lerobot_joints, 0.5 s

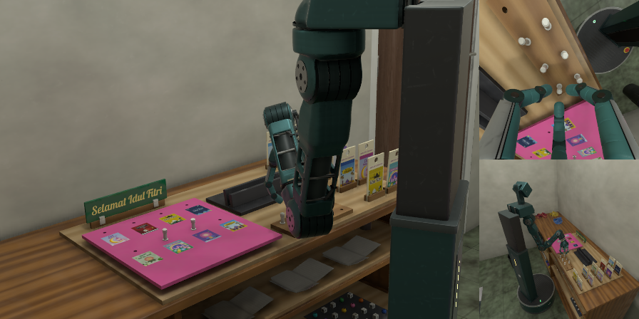R joints 50 11 129 -23 -105 -156, 272 -296 96, 0 1 -100, -5 100 1, 28, tips 0 -22 152, 19 11 152, -19 11 152. Torso joints 643. Base. Camera -239 1091 676, 40 -86 -30, -91 -41 -4
{"j1.pos": 50.3, "j2.pos": 11.0, "j3.pos": 129.1, "j4.pos": -23.2, "j5.pos": -105.2, "j6.pos": -156.2, "grip.pos": 19, "thumb_x.pos": 0.0, "thumb_y.pos": -22.2, "thumb_z.pos": 152.3, "index_x.pos": 19.0, "index_y.pos": 11.0, "index_z.pos": 152.3, "middle_x.pos": -19.2, "middle_y.pos": 11.1, "middle_z.pos": 152.1, "t1.pos": 642.9, "forward.pos": 0.0, "left.pos": 0.0, "turn_left.pos": 0.0}

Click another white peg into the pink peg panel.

{"j1.pos": 67.2, "j2.pos": 14.0, "j3.pos": 122.2, "j4.pos": -18.9, "j5.pos": -99.9, "j6.pos": -159.9, "grip.pos": 19, "thumb_x.pos": 0.0, "thumb_y.pos": -21.9, "thumb_z.pos": 152.1, "index_x.pos": 19.3, "index_y.pos": 11.0, "index_z.pos": 152.4, "middle_x.pos": -19.7, "middle_y.pos": 10.9, "middle_z.pos": 152.3, "t1.pos": 642.9, "forward.pos": 0.0, "left.pos": 0.0, "turn_left.pos": 0.0}
